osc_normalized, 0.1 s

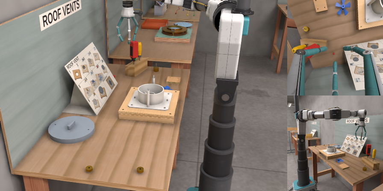R 594 -503 268, 0 0 -100, 62 78 0, 64, tips 0 -39 199, 34 20 200, -33 19 200. Base. Camera 47 1397 850, 21 -88 -43, -97 -23 0

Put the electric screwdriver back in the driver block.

[0.000, 0.010, 0.005, 0.000, 0.000, 0.000, 0.27, 0.000, 0.000, 0.000, 0.000, 0.000, 0.000, 0.000, 0.000, 0.000, 0.000, -0.016, 0.000]
